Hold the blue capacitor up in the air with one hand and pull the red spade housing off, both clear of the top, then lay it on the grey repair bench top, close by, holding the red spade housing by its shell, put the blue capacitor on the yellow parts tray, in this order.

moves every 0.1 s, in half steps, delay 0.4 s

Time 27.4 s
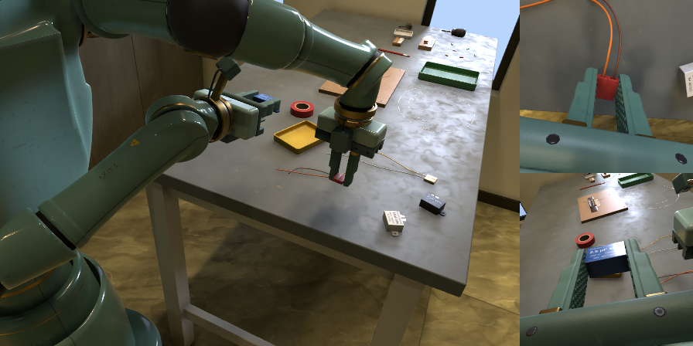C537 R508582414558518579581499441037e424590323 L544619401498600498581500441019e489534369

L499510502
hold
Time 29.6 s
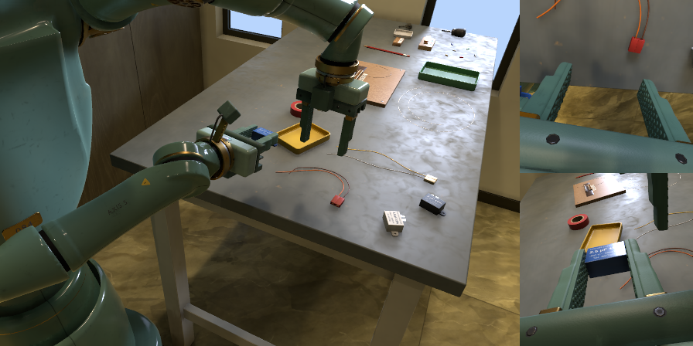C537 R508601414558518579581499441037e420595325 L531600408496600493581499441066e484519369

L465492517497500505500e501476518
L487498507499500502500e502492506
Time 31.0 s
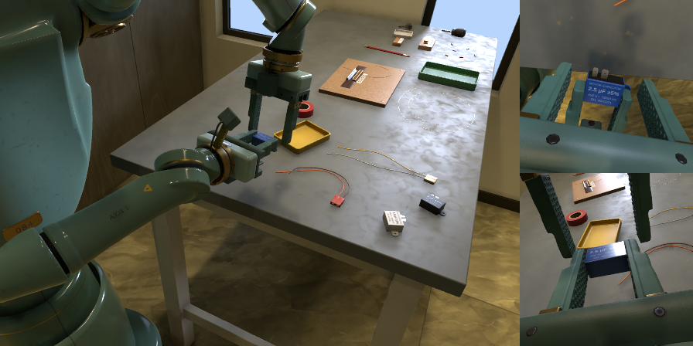C537 R508603414558518579581499441037e420595325 L509603416488598483580499440066e484510374

L500500500500498500460
L500500500500500500460
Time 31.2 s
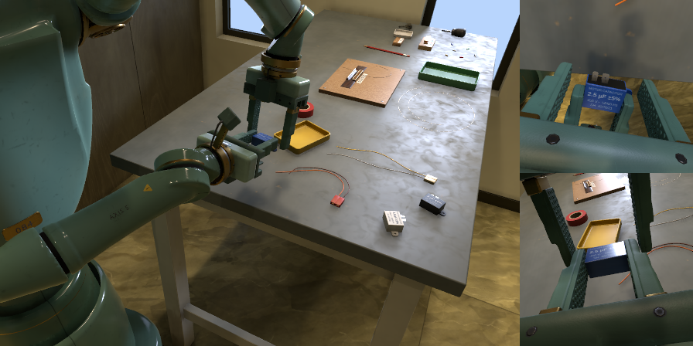C537 R508603414558518579581499441037e420595325 L509605416488598483580499440066e484511374

L498500501500500500460
L498498501
hold
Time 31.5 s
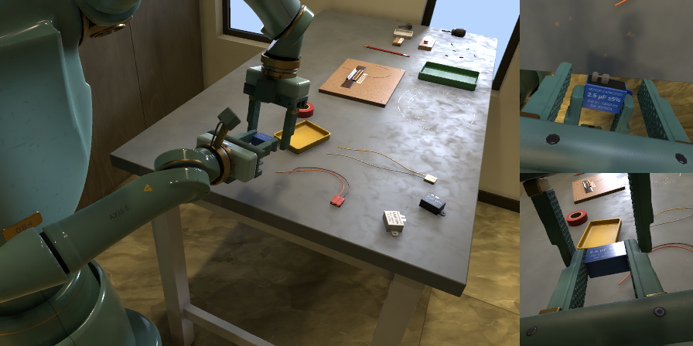C537 R508603414558518579581499441037e420595325 L509605416488598483580499440066e484511374

hold
L500500500500500500460
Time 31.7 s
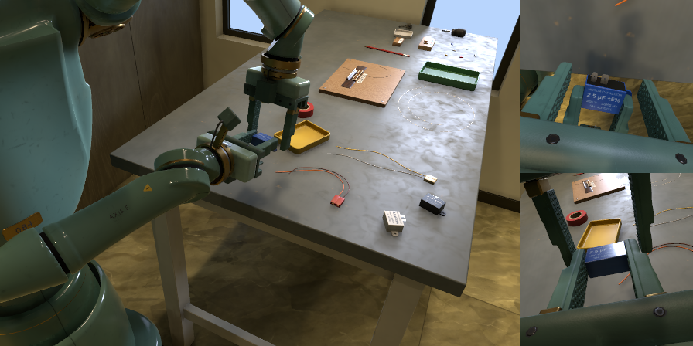C537 R508603414558518579581499441037e420595325 L509605416488598483580499441066e484512374

L498500501500500500490
L498498501500500500490
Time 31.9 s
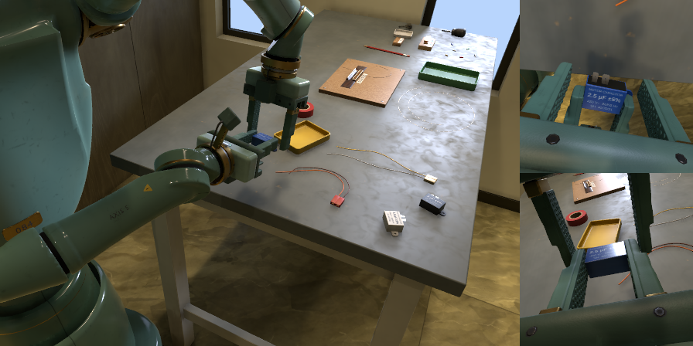C537 R508603414558518579581499441037e420595325 L509605416488598483581499441066e484512374

L498498501500500500490
hold
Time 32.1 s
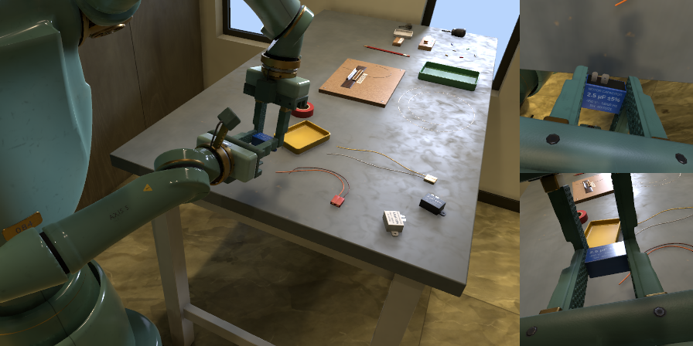C537 R508603414558518579581499441037e420595325 L509605416489598483581499441037e484512374

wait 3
R500498500500500500529
hold
hold
R498500501
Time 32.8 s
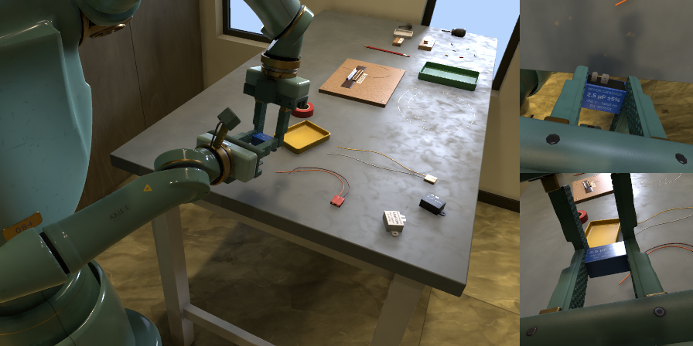C537 R508603414558518579581499441037e420595325 L509605416489598483581499441037e484512374

hold
hold
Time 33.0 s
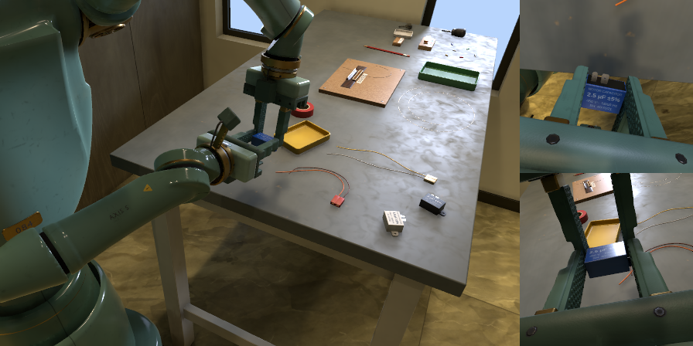C537 R508602414558518579581499441058e420595325 L509605416488598483581499441037e484512374

hold
R488496485 L512504524501504498500
R475492467 L528508551505510495500
R463488452 L540514572509512494500
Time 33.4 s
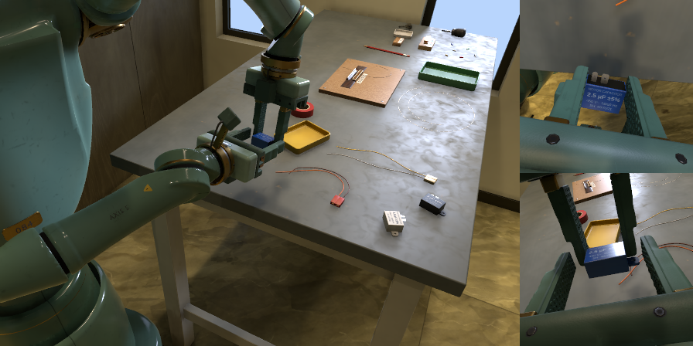C537 R508603414558518579581499441066e420595325 L509605416488598483581499441037e484512374

R454484442 L546516589510514491500e553516552
R450484436 L550516597512516489500e552518559
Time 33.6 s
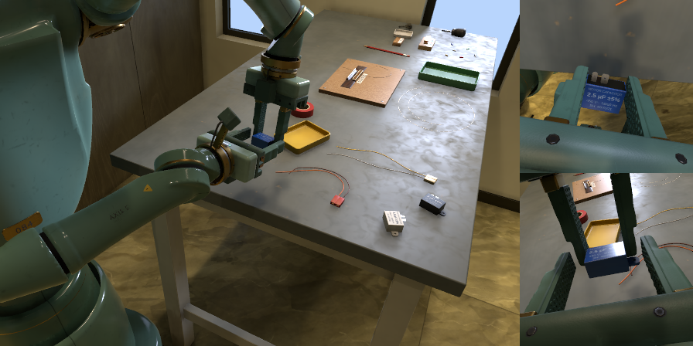C537 R508602414558518580581499441066e420595325 L509605416489598483580499440037e484512374

R450484436 L552516598512518489500e549522562
R454486442 L552516598512516489500e545524563
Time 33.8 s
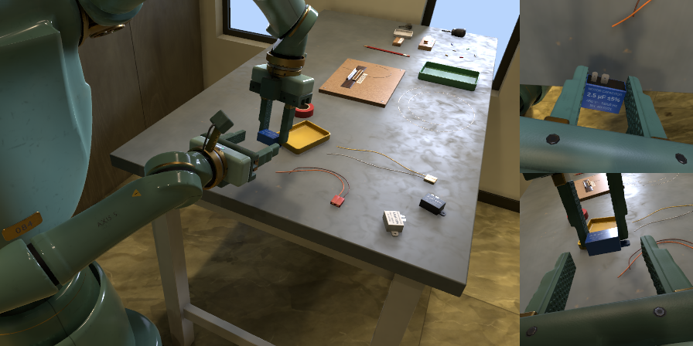C537 R505601409558518579581499441066e418597321 L513606423490598486578499437037e488513377

R463488454 L549514595512516489500e538520560
R477492475 L543512584510514491500
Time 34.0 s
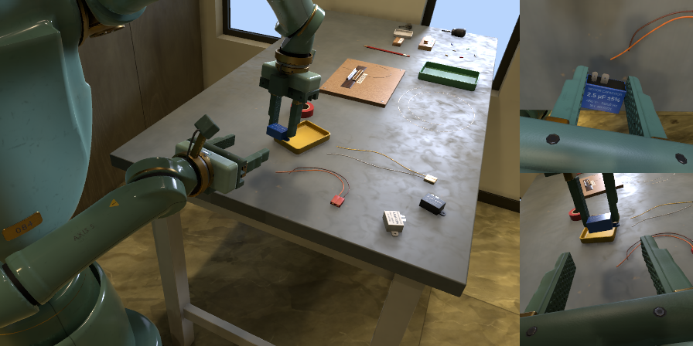C537 R499600402558518579581499441066e414599314 L518608433492599489574499433037e494515383

R492496492 L533510564509510494500
L520504536505506495500
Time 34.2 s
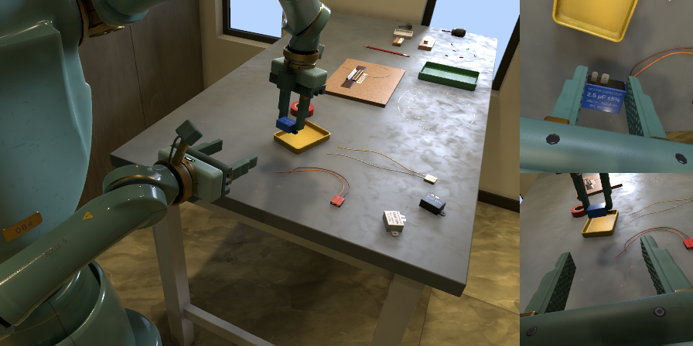C537 R494598395558518579580499441066e409601307 L524610443495600494569499428037e500517390

hold
L500498500
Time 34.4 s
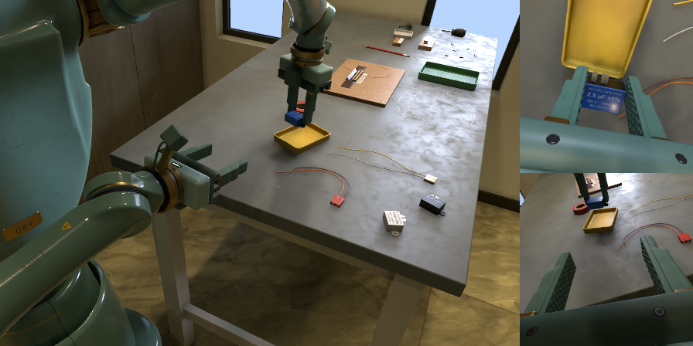C537 R491597391558518579581499441066e406601302 L529612453498600498565499424037e504519397

R498500501
hold
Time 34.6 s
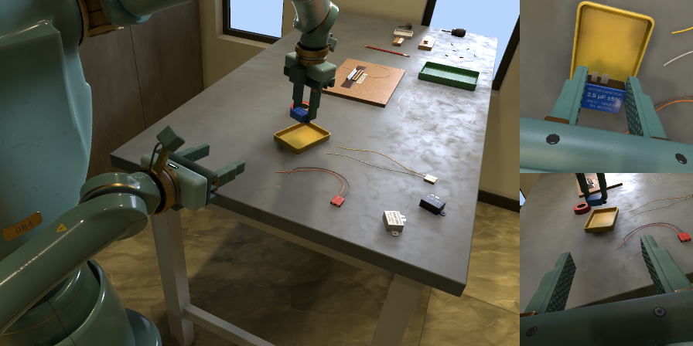C537 R491597390558518579581499441066e405602301 L532613459500600500563500422037e507522402

hold
L505518503
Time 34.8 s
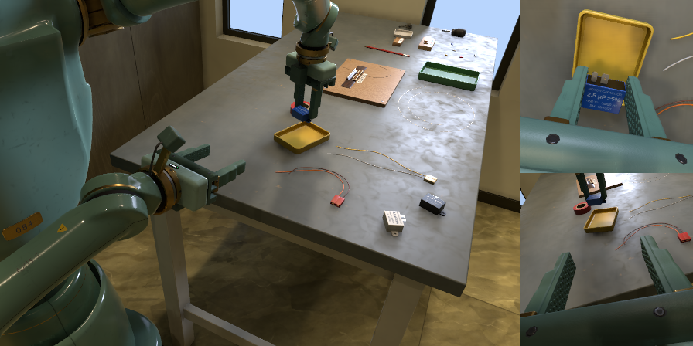C537 R491597390558518579581499441066e405601300 L533613460501600500562500422037e507522403

L509538504
L510546506
L507544504
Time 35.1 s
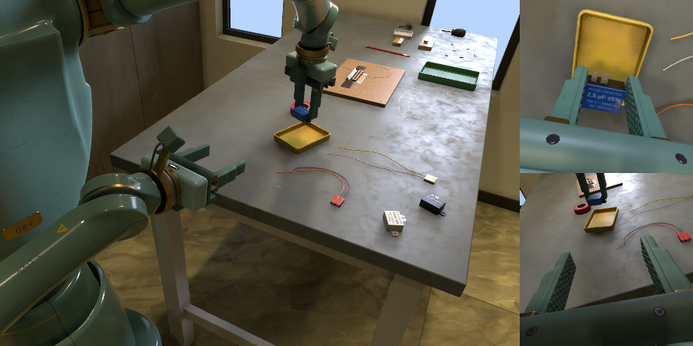C537 R491597390558518579581499441066e405601300 L533613460501600500562500422037e507522403

L502538501
L498528501
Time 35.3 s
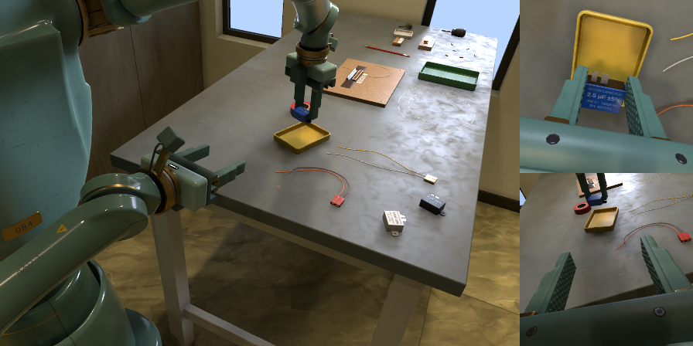C537 R490597390558518579581499441066e405601300 L533615460501600500562500422037e508523403

L500520500
L500514500
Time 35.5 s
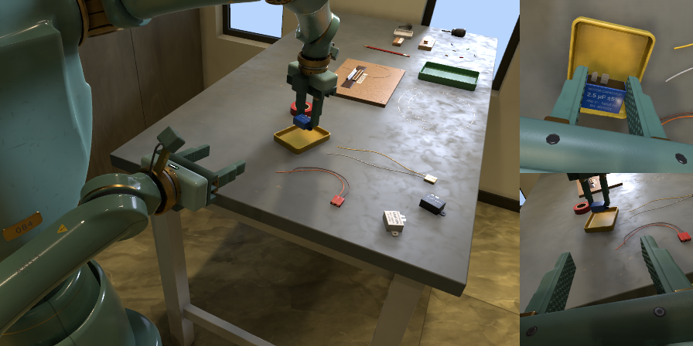C537 R491597390558518579581499441066e405601300 L534620460500600500562500422037e509527404

L498508501
hold
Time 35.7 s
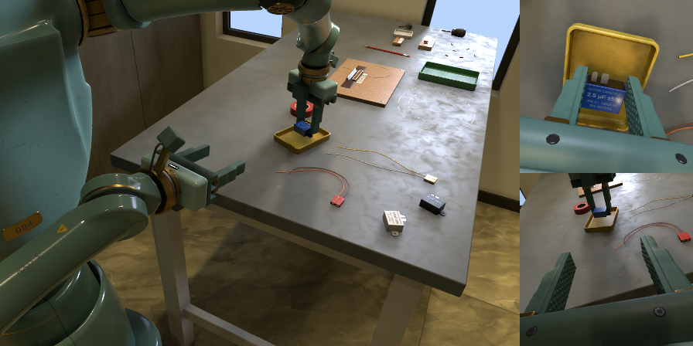C537 R491597390558518579581499441066e405601300 L535624460501600500562500422037e510530405

L498500501
hold
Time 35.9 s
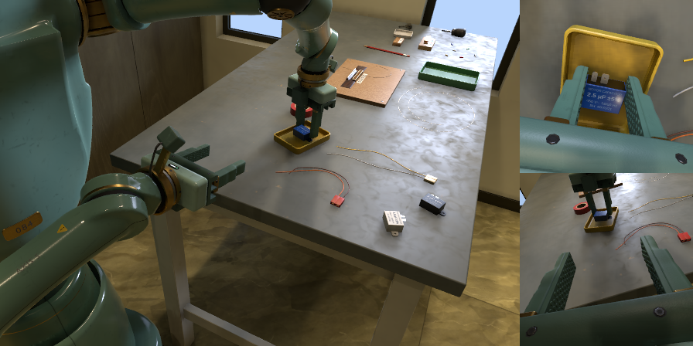C537 R491597390558518579581499441066e405601300 L535627460501600500562500422037e511532406

L500500500502500499510
L500500500502500499508
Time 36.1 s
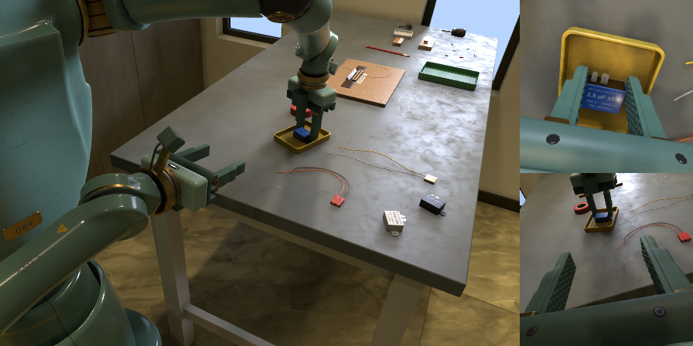C537 R491597390558518579581499441066e405601300 L535628460501600500562499422037e511533406

hold
hold
hold
